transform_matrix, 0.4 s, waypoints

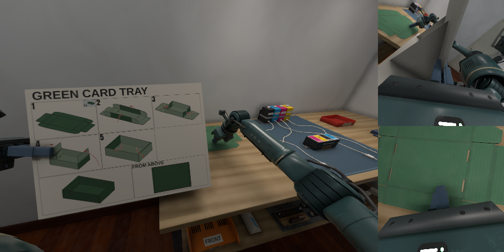R 683 -2 18, 40 38 -84, 69 -72 0, 0. L 276 390 209, 32 -94 -14, -80 -35 48, 3. Base. Camera 118 19 402, 86 18 -48, 21 -98 0
right matrix: 0.601 0.693 0.398 0.683 0.580 -0.721 0.378 -0.002 0.549 0.004 -0.836 0.018; gripper: 0.000
left matrix: 0.500 -0.805 0.321 0.276 0.039 -0.350 -0.936 0.390 0.865 0.480 -0.144 0.209; gripper: 0.003
base: 0.000 0.000 0.000

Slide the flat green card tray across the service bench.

right matrix: 0.610 0.693 0.385 0.642 0.587 -0.721 0.368 -0.033 0.532 0.002 -0.847 0.011
left matrix: 0.494 -0.808 0.322 0.277 0.051 -0.343 -0.938 0.390 0.868 0.479 -0.128 0.210; gripper: 0.000
